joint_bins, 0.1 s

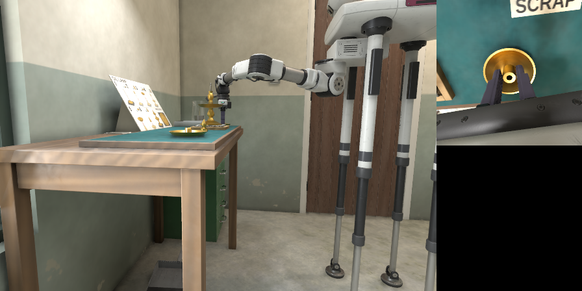R joints -37 100 92 97 81 86 -70, 758 -109 845, 1 0 -100, 18 -98 0, 24. Torso joints 543. Base. Camera 478 1279 894, 21 -97 -12, -98 -22 0

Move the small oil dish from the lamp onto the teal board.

128 128 128 128 128 128 128 91 128 128 128 128
